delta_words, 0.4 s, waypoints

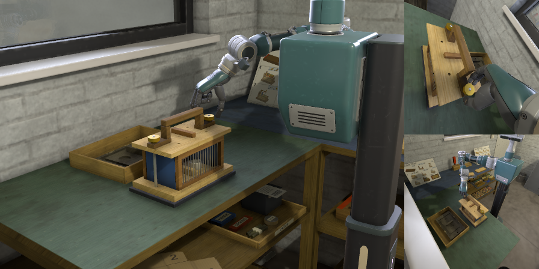R 18 447 1475, 0 100 1, -99 0 -15, 37, tips 15 20 124, 23 72 125, 6 73 126, -10 40 66, -21 39 59. Base. Camera 1486, 0 33 94, 100 1 0

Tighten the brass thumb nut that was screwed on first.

R right 0 cw 1 close 16t500507500i500493500m500493500r500501499l500500500 B500500500
